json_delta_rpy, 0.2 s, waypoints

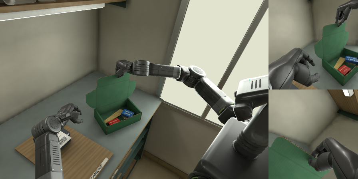R 669 -89 1132, 41 -8 -91, 89 -17 42, 0, tips 15 37 124, 17 52 126, 6 44 73, -10 40 65, -21 39 59. L 600 196 1024, -1 -61 -79, -86 40 -30, 14, tips 15 -25 124, 15 -65 124, 7 -44 73, -10 -40 65, -21 -40 59. Base. Camera 83 468 1621, 51 -64 -58, -71 -69 14

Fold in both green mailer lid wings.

{"right": {"position": {"x": -9.8, "y": 1.7, "z": -1.3}, "rotation": {"roll": -1.1, "pitch": -5.7, "yaw": 0.1}, "thumb": {"thumb_x": 0.9, "thumb_y": 10.9, "thumb_z": -3.9}, "index": {"index_x": 1.9, "index_y": -12.2, "index_z": -4.9}, "middle": {"middle_x": 0.0, "middle_y": 0.0, "middle_z": -3.0}, "ring": {"ring_x": 0.0, "ring_y": 0.0, "ring_z": -3.0}, "little": {"little_x": 1.0, "little_y": 0.0, "little_z": -3.0}}, "left": {"position": {"x": 18.8, "y": -7.2, "z": 1.5}, "rotation": {"roll": -4.6, "pitch": 4.1, "yaw": 5.8}, "thumb": {"thumb_x": 0.0, "thumb_y": 0.0, "thumb_z": 1.0}, "index": {"index_x": 0.0, "index_y": -3.0, "index_z": 1.0}, "middle": {"middle_x": 0.0, "middle_y": 0.0, "middle_z": 2.0}, "ring": {"ring_x": 0.0, "ring_y": -0.3, "ring_z": 1.0}, "little": {"little_x": 0.0, "little_y": 1.0, "little_z": 1.0}}, "base": {"forward": -0.1, "left": 0.0, "turn_left": 0.0}}
